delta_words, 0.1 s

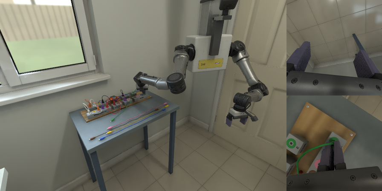R -20 493 1128, 15 84 52, 98 -4 -21, 5. L 587 606 783, 0 100 0, -99 0 -15, 94. Base. Camera 1371, -2 43 90, 100 5 0

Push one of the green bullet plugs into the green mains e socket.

R right 4 down 12 near 2 tipnear 1 close 5 L right 1 B500500500
